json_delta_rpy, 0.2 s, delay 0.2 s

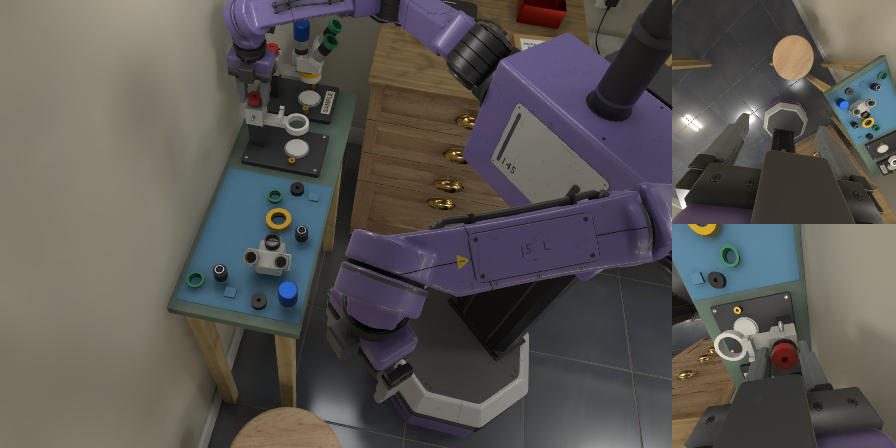R 381 -583 170, 0 1 -100, 73 -68 0, 41. L 576 113 405, 0 0 -100, 0 -100 0, 94. Camera 749 259 1012, -34 -44 -83, -85 53 6

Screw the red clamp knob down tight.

{"right": {"rotation": {"roll": 0.0, "pitch": 0.0, "yaw": -5.2}, "grip": 0.25}}
